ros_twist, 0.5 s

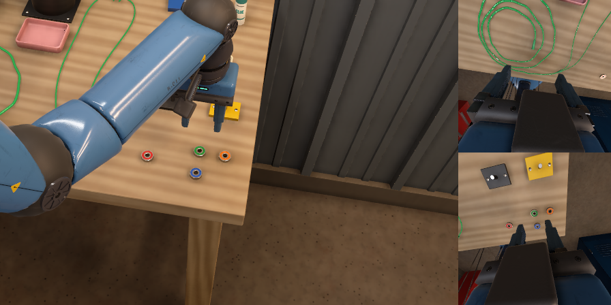R 509 -450 98, 0 0 -100, 0 -100 0, 43. L 531 -32 178, 0 0 -100, 0 -100 0, 94. Camera -72 -514 866, 56 1 -83, 14 -99 8

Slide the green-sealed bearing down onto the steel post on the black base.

right_twist: {linear: {x: -0.001, y: 0.001, z: -0.079}, angular: {x: 0.00, y: 0.00, z: 0.00}}
right_gripper: {position: 0.043}
left_twist: {linear: {x: -0.001, y: 0.000, z: -0.079}, angular: {x: 0.00, y: 0.00, z: 0.00}}
left_gripper: {position: 0.094}
